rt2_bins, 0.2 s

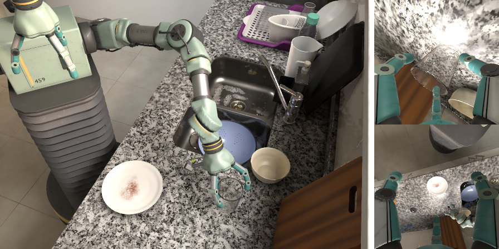R 382 37 1341, 0 0 -100, 0 100 0, 142, tips 0 -82 147, 71 41 147, -71 41 147. L 714 398 967, 55 10 -83, -82 -14 -56, 101, tips 0 58 147, 50 -29 146, -51 -29 146. Camera 1091 85 1826, -59 27 -76, 41 91 1

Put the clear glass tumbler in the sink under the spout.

0 128 128 128 128 128 128 0 128 128 128 128 128 128 128 128 128 128 128 128 128 128 128 90 128 127 128 125 130 128 131 129 128
